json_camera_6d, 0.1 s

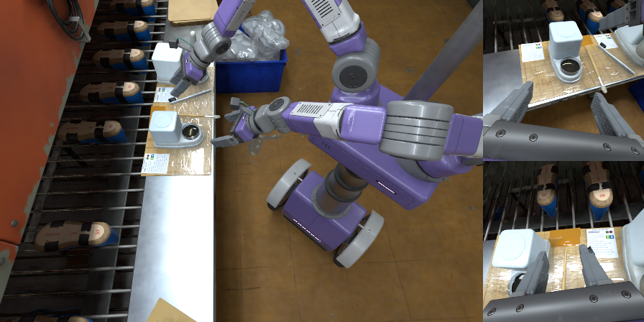R -224 -250 934, -67 48 56, -16 -84 51, 50. L -56 -95 845, -72 9 68, 37 -79 50, 94. Camera 838, 1 -47 -88
{"right": {"position": [-0.224, -0.250, 0.934], "rotation": [-0.720, -0.254, -0.646, -0.165, -0.842, 0.514], "gripper": 0.050}, "left": {"position": [-0.056, -0.095, 0.845], "rotation": [-0.581, -0.613, -0.536, 0.371, -0.785, 0.496], "gripper": 0.094}}

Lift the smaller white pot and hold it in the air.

{"right": {"position": [-0.231, -0.244, 0.949], "rotation": [-0.799, -0.242, -0.550, -0.098, -0.851, 0.516], "gripper": 0.030}, "left": {"position": [-0.086, -0.109, 0.866], "rotation": [-0.517, -0.560, -0.648, 0.247, -0.822, 0.513], "gripper": 0.094}}
